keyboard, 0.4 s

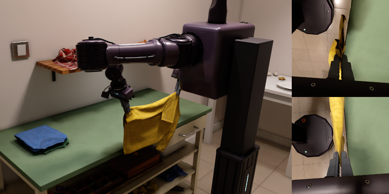R 190 497 1516, -26 93 -27, -73 0 68, 4. L -65 497 1241, 25 93 27, -73 0 68, 4. Base. Camera 1492, 1 33 94, 100 -4 0

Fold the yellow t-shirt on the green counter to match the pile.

R> a14 f16 w13 i2 x3 L> a15 f16 w13 j2 x2
